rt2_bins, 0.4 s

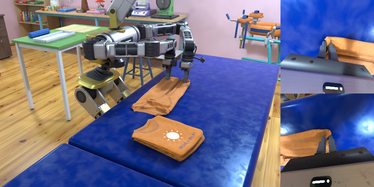R 289 174 17, 1 -12 -99, -11 99 -12, 10. L 401 190 15, 1 -9 -100, 12 -99 9, 9. Base. Camera 924 -1173 615, -48 77 -43, 85 52 -1

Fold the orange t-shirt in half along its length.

0 128 129 130 129 128 128 238 128 129 130 129 128 128 240 128 128 128
